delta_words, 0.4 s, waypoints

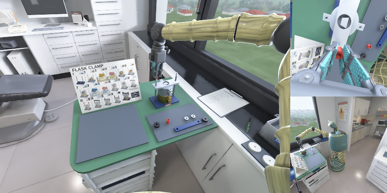R 70 408 700, 0 100 0, 36 0 -93, 15. Base. Head -5 40. Camera 656, 0 64 76, 100 0 0

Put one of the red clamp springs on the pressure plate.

R down 11 tipaway 0 close 6 B500500500 E499500
